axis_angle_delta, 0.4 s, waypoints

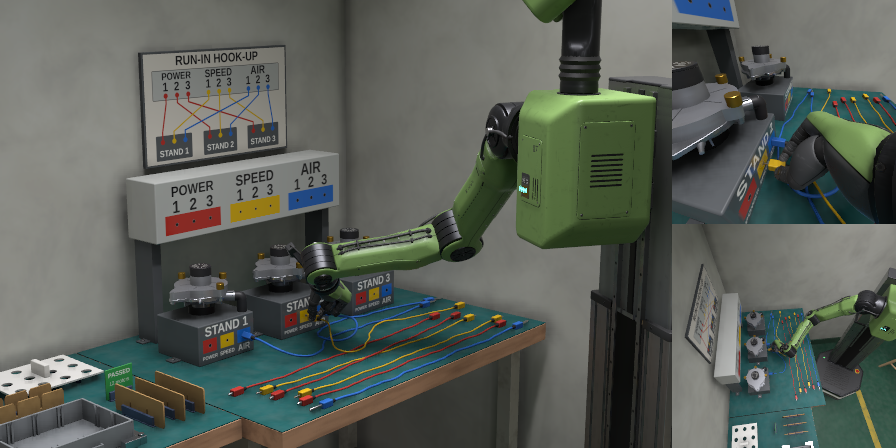R 340 -610 48, 28 -48 -83, -87 -49 -2, 0, tips 14 37 123, 16 58 125, 7 45 63, -11 43 55. Base. Camera 863 1561 733, -25 -95 -21, -97 25 -1

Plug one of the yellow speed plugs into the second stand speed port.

position: 1.2 -1.1 0.0; rotation: 0.52 -0.86 0.00 0.7; thumb: 0.6 3.4 -1.8; index: 0.8 -3.6 -2.1; middle: 0.0 0.0 0.0; ring: 0.0 0.0 0.0
base: 0.0 0.0 0.0
